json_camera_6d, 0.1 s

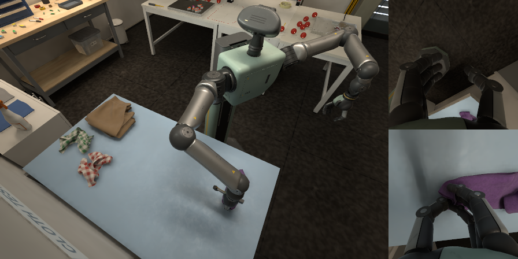R 181 379 968, 4 53 85, 43 -78 46, 1, tips 0 -9 145, 23 -3 145, 0 10 147, -23 -4 144. L 827 -84 1105, 0 60 80, 27 77 -58, 43, tips 0 31 145, 23 -30 146, 0 -30 147, -23 -30 147. Base. Camera 1824, 0 -60 -80
{"right": {"position": [0.181, 0.379, 0.968], "rotation": [-0.904, -0.345, 0.253, 0.426, -0.777, 0.463], "gripper": 0.001, "thumb": [0.000, -0.009, 0.145], "index": [0.023, -0.003, 0.145], "middle": [0.000, 0.010, 0.147], "ring": [-0.023, -0.004, 0.144]}, "left": {"position": [0.827, -0.084, 1.105], "rotation": [0.964, -0.212, 0.163, 0.267, 0.769, -0.581], "gripper": 0.043, "thumb": [0.000, 0.031, 0.145], "index": [0.023, -0.030, 0.146], "middle": [0.000, -0.030, 0.147], "ring": [-0.023, -0.030, 0.147]}, "base": [0.000, 0.000, 0.000]}

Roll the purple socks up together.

{"right": {"position": [0.183, 0.369, 0.960], "rotation": [-0.904, -0.346, 0.252, 0.428, -0.751, 0.503], "gripper": 0.000, "thumb": [0.000, 0.002, 0.140], "index": [0.023, -0.005, 0.144], "middle": [0.000, 0.001, 0.144], "ring": [-0.023, -0.005, 0.144]}, "left": {"position": [0.827, -0.083, 1.105], "rotation": [0.964, -0.212, 0.163, 0.267, 0.769, -0.581], "gripper": 0.044, "thumb": [0.000, 0.031, 0.145], "index": [0.023, -0.030, 0.146], "middle": [0.000, -0.030, 0.146], "ring": [-0.023, -0.029, 0.146]}, "base": [0.000, 0.000, 0.000]}
